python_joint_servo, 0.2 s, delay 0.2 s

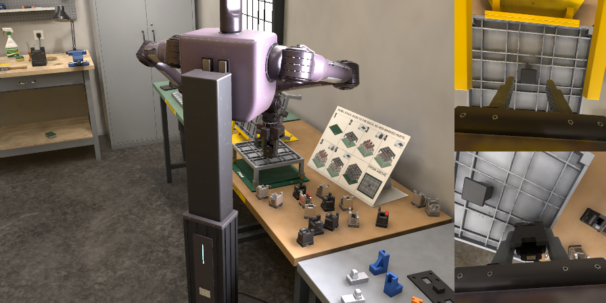R joints 73 21 -104 112 -78 -22 13, 313 -35 144, 0 -1 -100, -21 -98 1, 45. L joints 74 62 -119 77 13 20 79, 629 304 185, 66 -57 -49, 65 76 0, 50. Torso joints 924. Base. Camera -1256 -723 906, 79 45 -41, 49 -87 -2
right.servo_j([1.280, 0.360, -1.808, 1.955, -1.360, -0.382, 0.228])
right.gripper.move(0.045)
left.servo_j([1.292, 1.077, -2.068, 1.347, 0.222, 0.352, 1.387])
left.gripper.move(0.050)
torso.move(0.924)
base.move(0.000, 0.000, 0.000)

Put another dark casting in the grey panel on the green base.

right.servo_j([1.446, 0.025, -1.902, 1.626, -1.248, -0.146, 0.534])
right.gripper.move(0.032)
left.servo_j([1.291, 1.076, -2.069, 1.349, 0.223, 0.350, 1.386])
